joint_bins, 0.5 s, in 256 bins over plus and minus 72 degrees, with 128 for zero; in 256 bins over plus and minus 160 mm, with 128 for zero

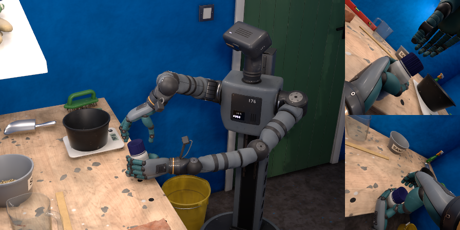R joints 118 20 -97 47 68 -112 87, 561 -259 1048, 0 0 -100, 30 -96 0, 70, tips 15 4 124, 21 89 125, 4 89 125, -12 90 121, -27 92 108. L joints 67 -14 -67 41 -26 15 164, 535 -301 949, -21 -98 -3, -97 22 -12, 16, tips 17 -27 121, 21 -67 123, 3 -51 122, -12 -63 122, -27 -86 109. Torso joints 595. Camera 1789 399 1868, -81 -35 -47, -39 92 0

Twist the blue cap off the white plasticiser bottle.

128 128 128 128 128 128 128 186 128 128 128 128 128 128 128 128 128 128 128 128 128 128 128 128 128 128 128 128 128 128 3 128 128 128 128 128 128 128 128 128 128 128 128 128 128 128 128
